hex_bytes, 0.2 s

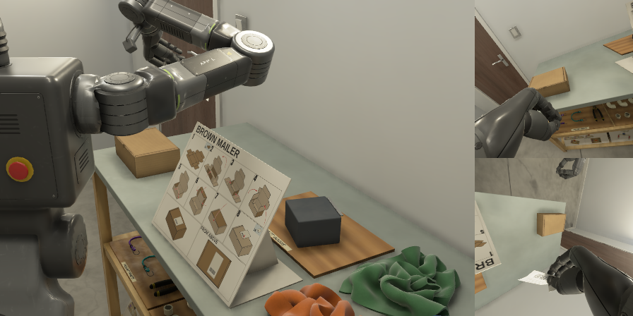R -157 350 1440, 74 61 28, -62 47 62, 0, tips 15 43 124, 21 54 125, 5 49 125, -12 47 122, -27 49 109. L -530 600 1521, 28 96 -9, -71 14 -70, 0, tips 14 -40 123, 22 -49 125, 4 -49 125, -13 -51 122, -28 -53 109. Base. Camera 1571, 0 39 92, 100 1 0

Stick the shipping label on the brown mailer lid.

8027FE814800800800FFF800800800800800800800800800800800800800800800800800800800800800FFC800800800800800800800800800800800800800800800800800800
